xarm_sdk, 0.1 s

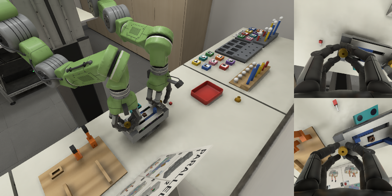R 516 -33 102, 0 0 -100, 36 93 0, 12, tips 19 -14 146, 18 14 147, -18 14 147, -18 -14 146. L 517 129 102, 0 0 -100, 22 -97 0, 12, tips 19 14 147, 18 -14 147, -18 -14 147, -18 14 147. Base. Camera 857 -203 582, -56 45 -69, 66 75 -6
right.set_servo_cartesian([516.4, -33.4, 102.1, -179.9, 0.3, 158.9])
right.set_gripper_position(82)
right.move_thumb(18.5, -14.3, 146.4)
right.move_index(18.4, 13.9, 146.6)
right.move_middle(-18.4, 14.0, 146.8)
right.move_ring(-18.4, -14.2, 146.3)
left.set_servo_cartesian([516.8, 128.8, 102.2, 180.0, 0.1, 13.0])
left.set_gripper_position(82)
left.move_thumb(18.7, 14.1, 146.7)
left.move_index(18.4, -14.0, 146.6)
left.move_middle(-18.4, -14.0, 146.7)
left.move_ring(-18.4, 13.6, 146.8)
base.move(0.0, 0.0, 0.0)

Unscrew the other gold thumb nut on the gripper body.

right.set_servo_cartesian([517.1, -33.3, 101.0, -179.8, 0.1, 158.2])
right.set_gripper_position(83)
right.move_thumb(18.6, -13.6, 146.3)
right.move_index(18.4, 14.3, 146.3)
right.move_middle(-18.4, 13.5, 146.4)
right.move_ring(-18.4, -14.3, 146.3)
left.set_servo_cartesian([517.1, 129.0, 100.9, 180.0, -0.1, 12.1])
left.set_gripper_position(81)
left.move_thumb(18.4, 14.3, 146.9)
left.move_index(18.4, -14.0, 147.0)
left.move_middle(-18.4, -14.3, 146.8)
left.move_ring(-18.4, 13.9, 146.9)
base.move(-0.1, -0.2, 0.0)
